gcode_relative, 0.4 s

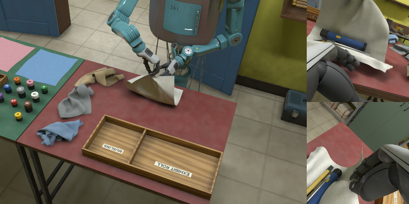R 518 -47 950, 1 0 -100, 6 100 0, 0, tips 15 43 122, 21 57 125, 4 52 122. L 334 -66 782, 32 -82 -47, -94 -32 -8, 84, tips 15 3 124, 21 -96 125, 4 -96 125. Base. Camera 1761 282 2025, -69 -17 -70, -29 95 6

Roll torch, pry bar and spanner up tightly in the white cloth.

T2 G91 G1 X3.2 Y-0.1 Z-0.1 A0.0 B0.0 C0.0 S83.7
